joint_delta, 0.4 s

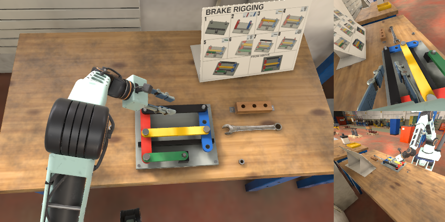R joints 34 41 20 105 -79 63 -43, 460 -364 950, -12 -75 -65, -99 16 0, 39. Torso joints 363. Base. Camera 76 -222 1812, 38 -14 -91, -23 -97 5

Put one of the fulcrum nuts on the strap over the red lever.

R447463561551564561549501
